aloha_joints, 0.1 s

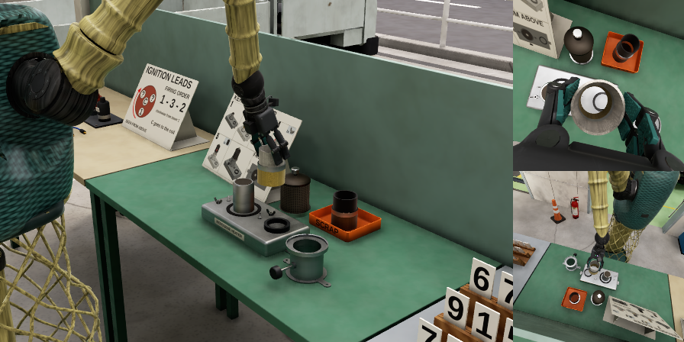R joints 150 26 -6 130 -112 -17 -79, 617 -392 264, 35 -9 -93, -25 -97 0, 72. Torso joints 799. Base. Camera -748 -1468 909, 71 59 -37, 64 -77 0
[2.610, 0.460, -0.107, 2.262, -1.949, -0.305, -1.379, 0.64, 0.799, 0.000, 0.000, 0.000]

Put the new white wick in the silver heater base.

[2.563, 0.476, 0.013, 2.289, -2.033, -0.383, -1.307, 0.56, 0.799, 0.000, 0.000, 0.000]
